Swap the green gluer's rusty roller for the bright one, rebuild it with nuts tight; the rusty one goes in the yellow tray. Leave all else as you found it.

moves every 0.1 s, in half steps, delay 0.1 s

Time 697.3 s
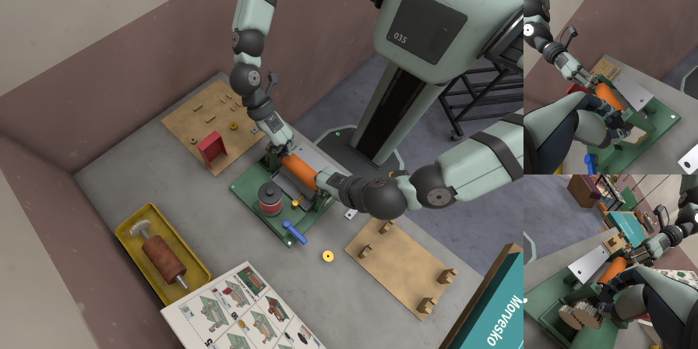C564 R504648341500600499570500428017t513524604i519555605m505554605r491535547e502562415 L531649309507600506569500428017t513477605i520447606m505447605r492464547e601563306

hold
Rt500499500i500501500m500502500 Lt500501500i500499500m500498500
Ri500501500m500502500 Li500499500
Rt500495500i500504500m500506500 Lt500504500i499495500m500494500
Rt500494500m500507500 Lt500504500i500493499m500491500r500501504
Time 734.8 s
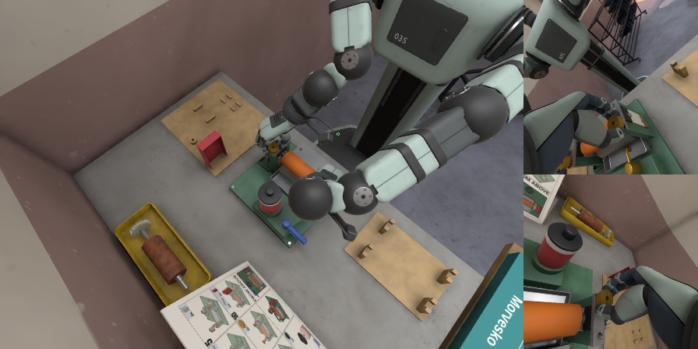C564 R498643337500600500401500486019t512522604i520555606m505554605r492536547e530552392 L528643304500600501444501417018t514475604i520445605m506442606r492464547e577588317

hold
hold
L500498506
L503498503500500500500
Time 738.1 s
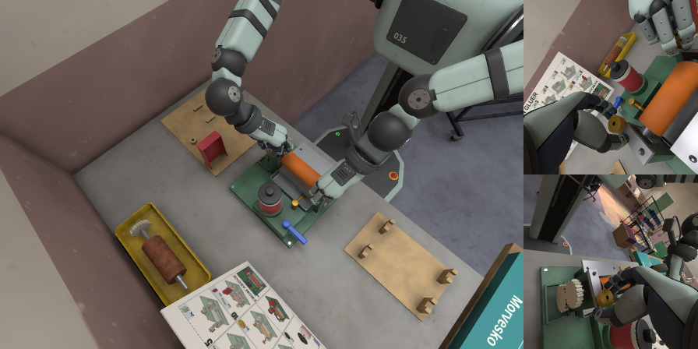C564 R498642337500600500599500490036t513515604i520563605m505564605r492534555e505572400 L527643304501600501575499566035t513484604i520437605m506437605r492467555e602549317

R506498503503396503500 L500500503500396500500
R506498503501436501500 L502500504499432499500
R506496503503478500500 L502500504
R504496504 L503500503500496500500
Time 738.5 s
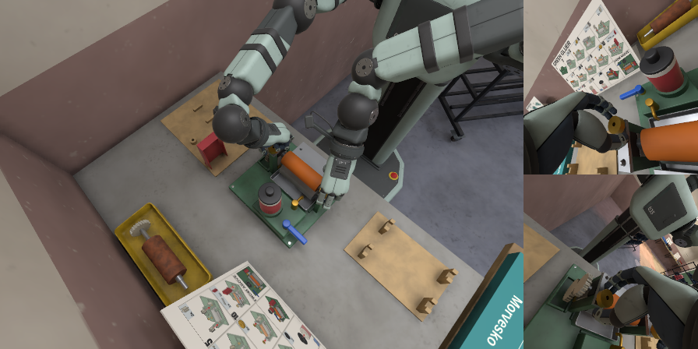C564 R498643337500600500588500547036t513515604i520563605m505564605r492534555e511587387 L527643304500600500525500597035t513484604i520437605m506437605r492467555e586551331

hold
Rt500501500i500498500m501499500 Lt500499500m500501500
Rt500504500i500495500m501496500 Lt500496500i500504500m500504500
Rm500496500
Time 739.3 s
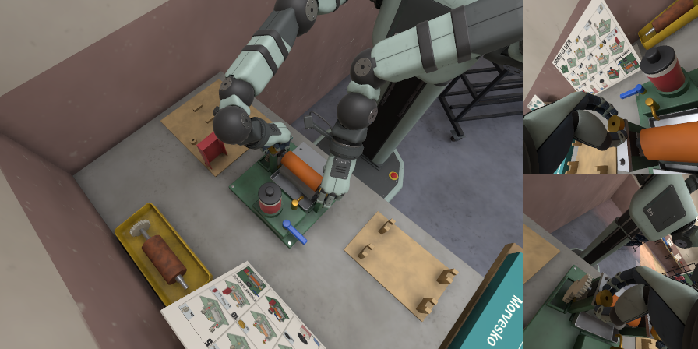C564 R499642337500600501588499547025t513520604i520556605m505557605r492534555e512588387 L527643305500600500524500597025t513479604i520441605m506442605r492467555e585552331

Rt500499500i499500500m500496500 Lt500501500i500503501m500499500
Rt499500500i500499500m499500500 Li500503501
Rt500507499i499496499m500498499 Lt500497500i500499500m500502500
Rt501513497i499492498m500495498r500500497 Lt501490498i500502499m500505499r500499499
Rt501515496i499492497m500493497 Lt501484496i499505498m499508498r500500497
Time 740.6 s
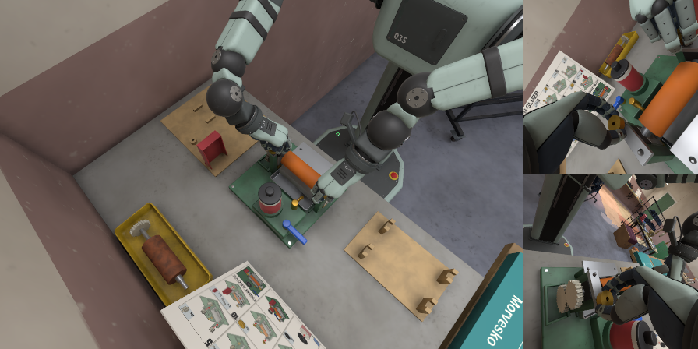C564 R499642337500600500595500470020t512522604i520554606m505555605r492534549e505573400 L528643305501600501586499551020t513477604i520444605m506444605r492466550e601550317

R496500504497612500500 L499496501499612501500
R496500504497612500500m500492497r500501499 L499496501499614501500r500499499
R496500504499612499500 L497496503499614501500
R496500504499612499500 L497496503500612500500
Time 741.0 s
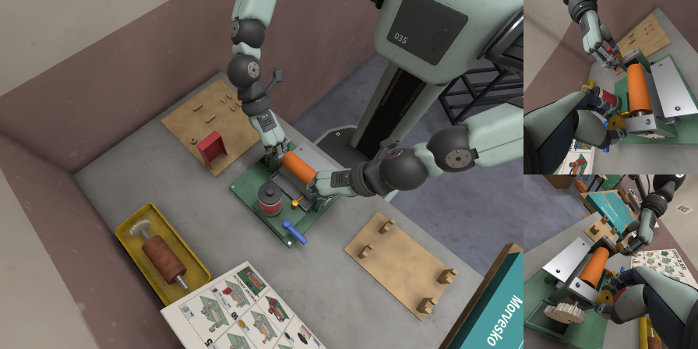C564 R499642337500600500542500409020t513523604i521554606m505555605r492535547e504558415 L528643305500600500595500470020t514477604i520444605m506444605r492466548e610556307

R496498504500612500500 L499496504500612500500
R499498504500612500500 L499496504500614500500m499507497r499499499
R499500504500612500500 L499496504500614500500
R500498503499612501500 L499498504500612500500
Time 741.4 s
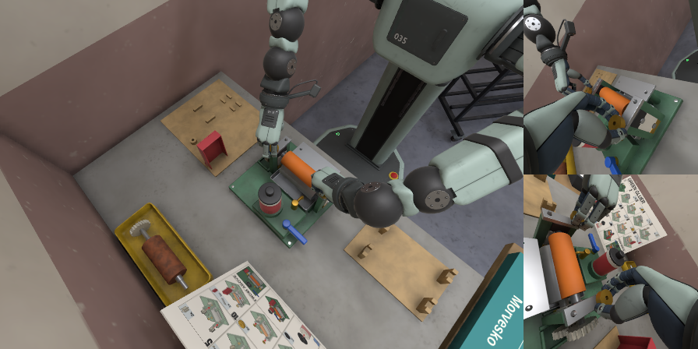C564 R499643337501600501461501408020t514523604i521554606m505555605r492536547e512549415 L527643304500600501542501409020t514477604i520444605m505444605r491465547e599565306

R500498503499610501500 L500498506499610499500t498483495
R500498503497610500500 L500498506497612500500
R500498503497604500500 L500498506499606499500e427578552
R502498504499566501500 L502498507499564499500
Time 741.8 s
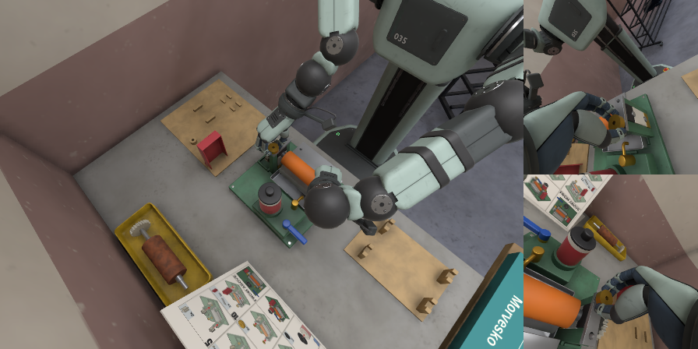C564 R498643337500600500406500466020t513522604i521554605m505555605r492536547e527548398 L527643304499600501461500408020t514476604i520443605m505443605r491464547e582581313

R502498504500526500500 L500498508499524499500
hold
hold
Rt501512497i498493498m500493498 Lt499489496i499507498m500506498
R500498503500498500500t500504499i499498499m500498499 L502496507499498499500t500496499i500502499m500502499
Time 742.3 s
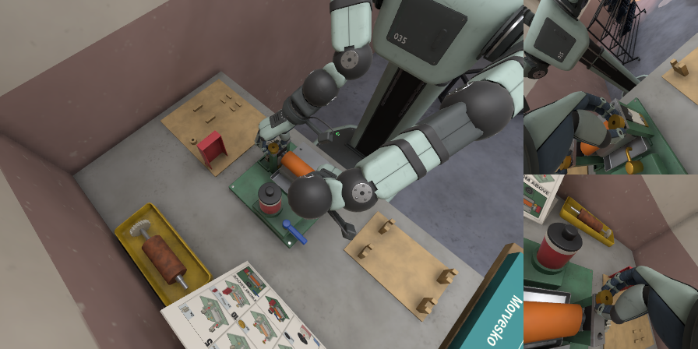C564 R498643337500600500401500486020t513522604i521554605m505555605r492536547e531551392 L527643304499600501444500417020t513476604i520443605m505443605r491464547e577586317

R500498503500494500500t500499500i500501500m500501500 L503496508499494499500t500501500i500499500m500499500
R502498504500492500500 L503496508500490500500
R502498504499484501500i500501500m500501500 L502496507500482500500i500499500m500499500
R500498503499468501500t500499500m500501500 L503496506501470499500t500499500i500498500m500498500
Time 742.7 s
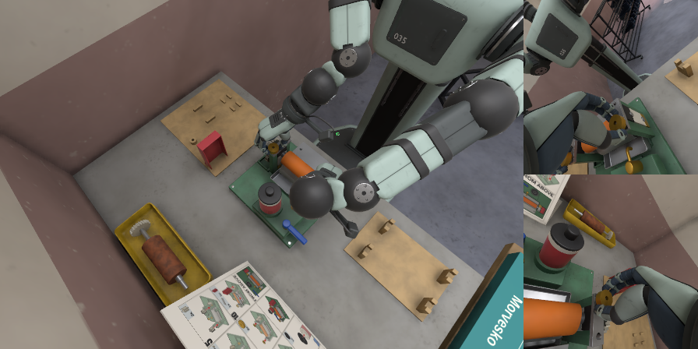C564 R499643337500600500402500481023t513520605i520556606m505557605r492536547e531551392 L527643305499600501448500414024t514479605i520442605m505443605r491464547e577585317

R500498503500436500500t500497500i500503500m500503500e455486548 L504496504500438500500t500501500i500496500m500497500
R499498504503406500500t499493500i500507500m500506500r500499502 L503498506500406500500t500506499i500495500m500495500r500501502
R500498506501392501500t499493500r500499504 L502496504501390499500t500506499i500497500r500501504
R500498503500390500500t499497500r500499504 L502496504501388499500t500504500r500500505
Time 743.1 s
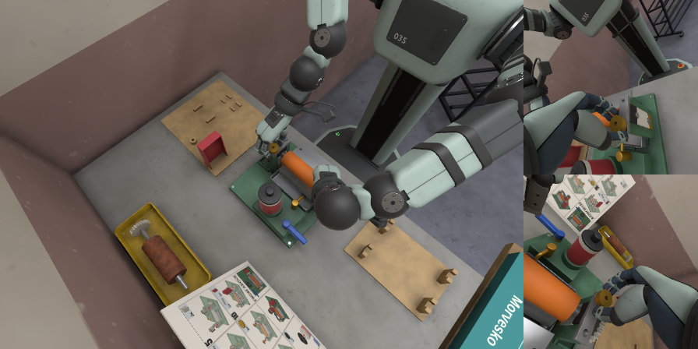C564 R499643337500600502426501433032t513516605i520560606m505561605r492535548e523547402 L527643305500600500499500400031t513482604i520438605m505438605r491465548e586576311

R499498501500390500500t500501500r500499505 L501498501500388500500r501501505
R499500501500388500500r500499504 L500498500500390500500r501501504
R500500503499386499500r500499503e449546526 L500498500501390501500r500501503
R500500503500386500500r500500502 L501498501500388503500r500500502
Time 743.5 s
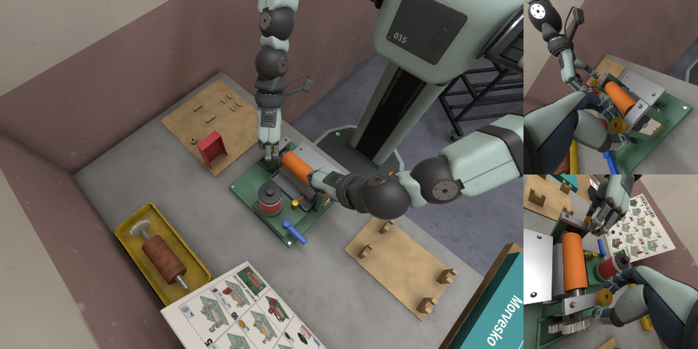C564 R499643337500600501510501400035t513515605i520563606m505563605r492534554e507553418 L527643305501600501581500441035t513485605i520437605m505437605r492466554e606560306

R500498503500388500500 L503498500500390500500
R501498501500388500500 L501498499500390500500
R501500501500388500500 L500500500500390500500
R503502503503388500500 L499500501500388500500
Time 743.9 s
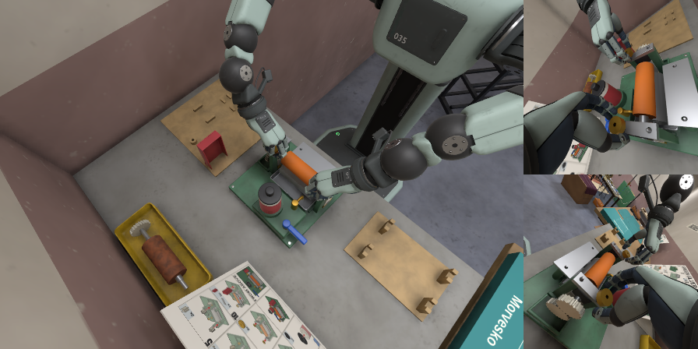C564 R498642337500600500581500441035t513516605i520563606m505563605r492534555e504564409 L527643305500600501598499520035t513485605i520437605m505437605r492466555e609552311

R506500503503390500500 L499500501500390500500
R506500503501388501500 L499500501500388500500e412494571
R504500504501388501500 L499498501499388499500
R506498503503396500500 L500500503499396499500
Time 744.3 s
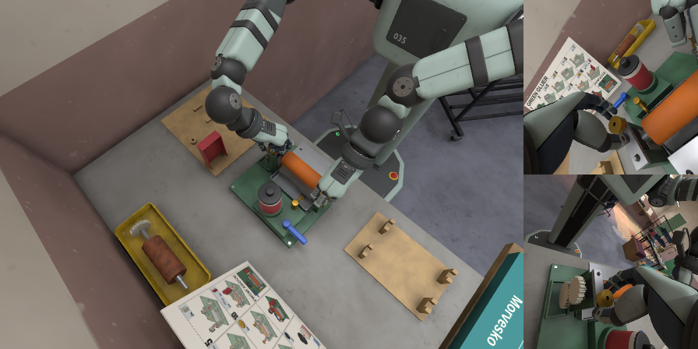C564 R498643337500600499599500510035t513516605i520563606m505563605r492534555e506577396 L527643304500600501560499580035t513485605i520437605m505437605r492466555e597549321

R506496503503436500500 L502500504500434500500
R506496503501478501500 L502500504500474500500
hold
hold
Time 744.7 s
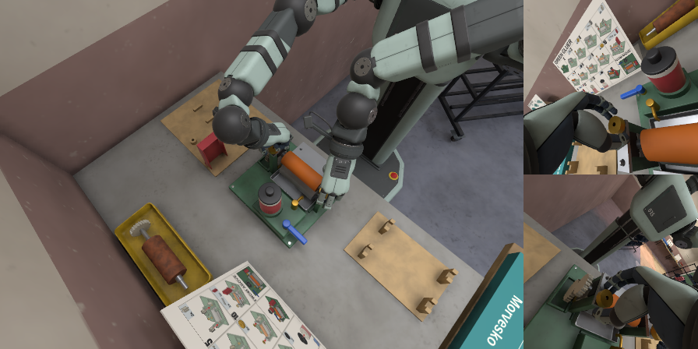C564 R498642337500600500588500548035t513516605i520563606m505563605r492534555e511588387 L527643305500600500524500597035t513485605i520437605m505437605r492466555e585552331

Rt500502500i500497500m500498500 Lt500498500i500501500m501501500
Rt500505500i500494500m500495500 Lt500494500i500505500m501504500
Rt500505500i500494500m500495500 Lm500505500
Rt500505500i500494500m500495500 Lt500495500i500505500m500505500
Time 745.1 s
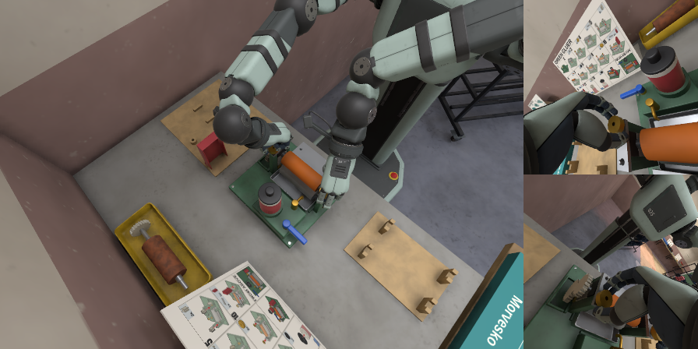C564 R498642337500600500588500548028t513518605i520559606m505560605r492534555e512588387 L527643305500600500524500597030t513482605i520440605m506439605r492466555e585552331

Rt500505500i500494500m500494500 Lt500495500i500505500m500505500
Rt499500500i500494500m500494500 Lt500495500i500505500m500505500
Rt500499500i499499500m500494500 Lt499498500i500505500m500499500
Rt500508498i499496498m500498498 Lt500497499i499501500m500502499
R502500504t501516496i499493497m500496497r500500498 Lt500490497i499504499m500505498r500500498
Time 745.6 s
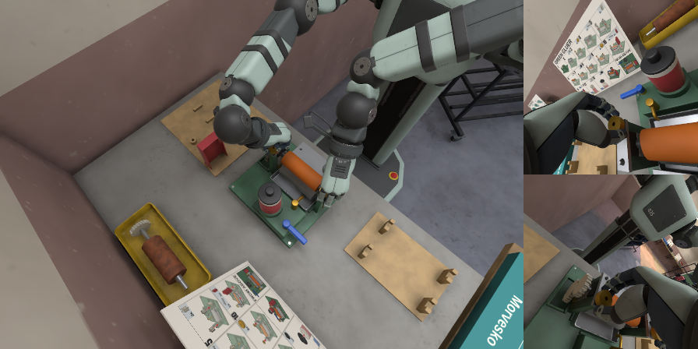C564 R499642337500600500588500547023t513519605i520555606m505554606r492534555e512588387 L527643305500600500524500597022t513478605i521445606m505442606r492466555e585552331

Rt502521494i499490497m500493496 Lt501487496i499505498m500507498
R503498503500502500500t502519495r500500497 L503498500500504500500i499506498r500500497
R503500506500516500500m499492497 L503498500500518500500i499506498m499507498
R503500506500536500500t503517495i498490497r500500498e482476522 L503498500500536500500t500488497r500500498
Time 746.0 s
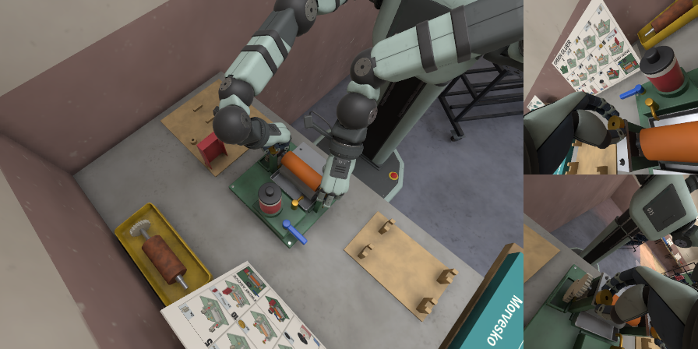C564 R498643337500600500589500546020t512522604i521554606m506554605r492534553e512588387 L527643305500600500527500596019t514477604i520446605m506444605r492466553e585552331

R502500504500568500500r500500498 L501498501500568500500r500500498
R500500503499598501500 L501498501500596500500t499487496m500506498r500500498
R500500503497610500500r500500498 L503498503500608503500t499485496i499506499m500507498r500500498
R499500504499614499500 L501496501500612503500t499483495i499507498r500500498e583520419
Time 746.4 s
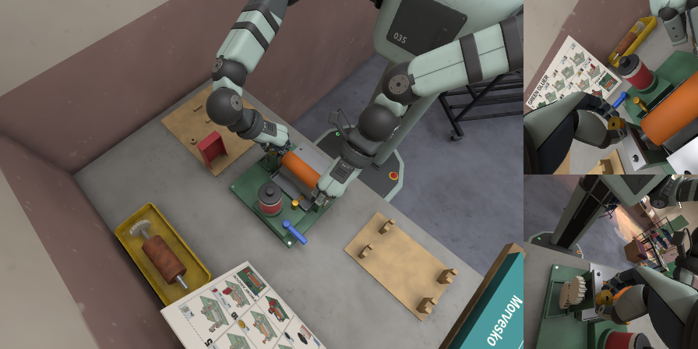C564 R499643337499600500598501481020t511522604i521554605m505554605r492534550e505572400 L527643305501600501580499559019t514477604i520446605m505444605r492466550e601549318

R497500503499614499500t505518495r500501498 L501496501499612501500i499508498m500508497r500499498
R496500504499614499500e496438572 L500496500499612501500r500499498
R497500506497614500500 L500496500500612503500
R497500506497614500500r500501498 L499496501500612503500
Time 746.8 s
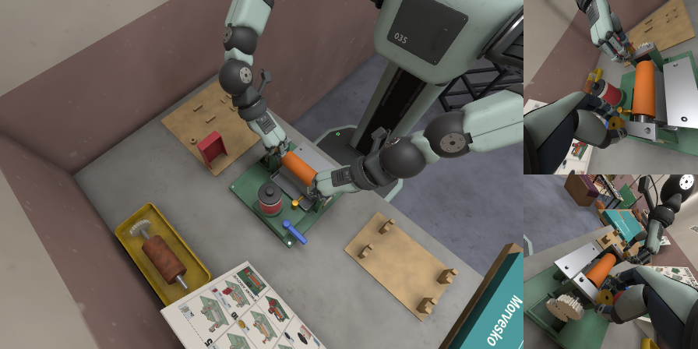C564 R499643337500600501560500420019t512522604i521554606m505554605r492535548e504561411 L528643305501600500600499491019t514477605i520446605m505444605r492465548e610554309

R497498506499614499500 L499496501499612501500r500499499
R499498504499612499500 L499496501500612500500
R499500504500612500500 L499496501500612500500
R500498503499612501500 L497496503500614500500
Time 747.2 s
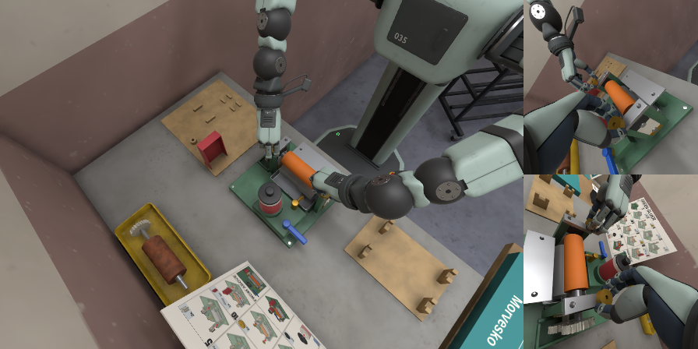C564 R499643337501600501481501402019t513523604i521555606m505554605r492536547e509551417 L528643305500600501560500420019t514477605i520446605m505445605r492464547e603562306

R501498501499610501500 L497496503499612501500t497483494
R501498501499612501500 L499498504499614501500
R501498501497612500500 L497498506499614499500
R501498501497604500500 L497498506499604499500
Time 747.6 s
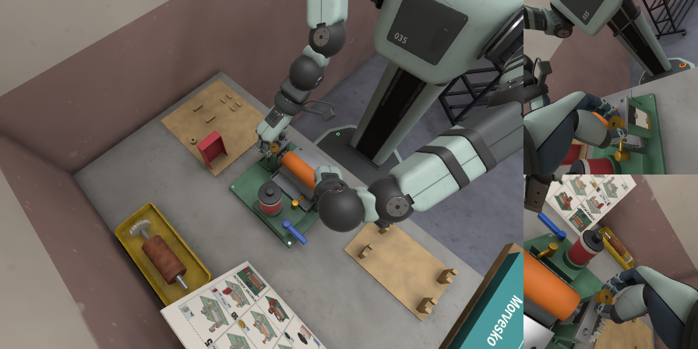C564 R499643337500600501414501449019t513522605i521555606m505554605r492536547e523547403 L528643304499600501480500402019t514477604i520446605m505444605r492464547e586576310

R501498501500566500500 L497498509499564499500
R501498501500526500500 L499496510499524499500
hold
hold
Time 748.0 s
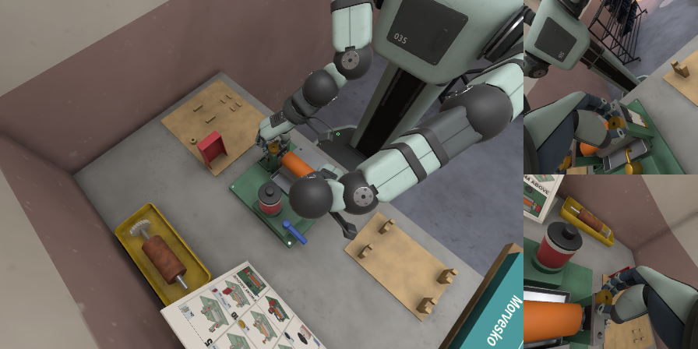C564 R499643337500600500401500486019t513522605i521555606m505554605r492536547e532551392 L528643304500600501444501417019t514477604i520446605m505444605r492464547e577587317

L503498506
L503498506500500500500
hold
hold
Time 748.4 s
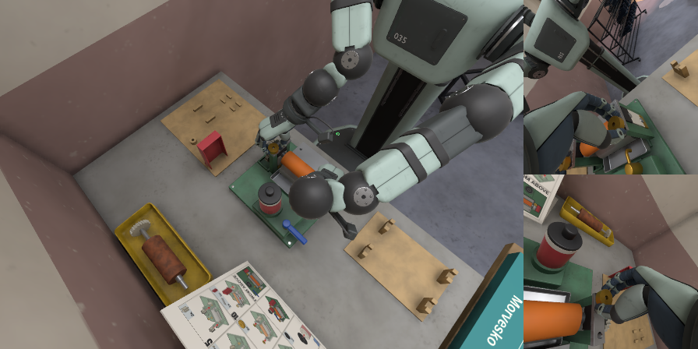C564 R499643337500600500401500486019t513522605i521555606m505554605r492536547e532551392 L528643304500600501444501417019t513477604i520446605m505444605r492464547e577587316

L504498504
hold
L502498504
Rt502517494i498489496m500493497r500501500
Rt502516495 Lt499484495
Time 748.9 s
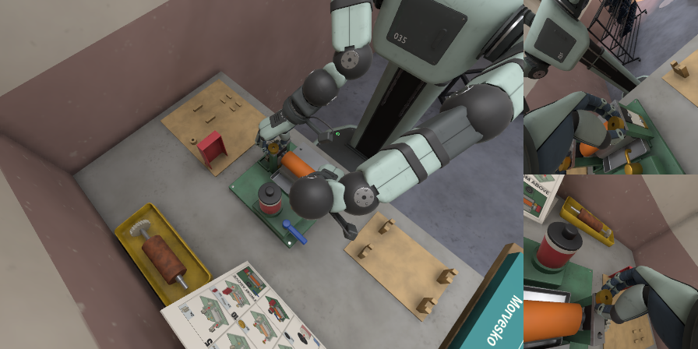C564 R499643337500600500401500486019t513522605i521555606m505554605r492536547e532551392 L528643304500600501444501417019t512477604i520447605m505444605r492464547e577587316

Rt501508498i499495499m500497499 L502498507t499492498i500503499m500504499
R501498501500498500500t501500500i500501500m500501500r500499500 L499496510t500501500i499500500m500501500
R501496501500496500500 L496496510499498501500i500499500m500499500
R500498503500494500500t501500500i500501500 L497496509499494501500
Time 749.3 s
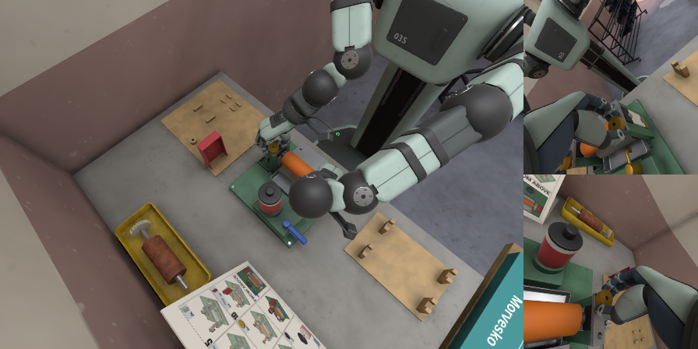C564 R499643337500600501401500485022t512521605i521556606m505555605r492536547e532551392 L528643305500600501444501417021t513479605i520445605m505444606r492464547e577587316

R500498503500486500500t500499500i500501500m500501500 L500498506500486500500t499500500i500499500m500498500
R500498503500478500500t500499500i500502500 L503498506500476500500t499500500m500498500
R500498503500452500500t500495500i500506500m500506500r500500501 L503498506500450500500t499504500i499495500m500495500r500500501
R499498504500416500500t500493500i500507500m500507500r500499504 L502498504500416500500t499506500i499492500m500495500r500501504
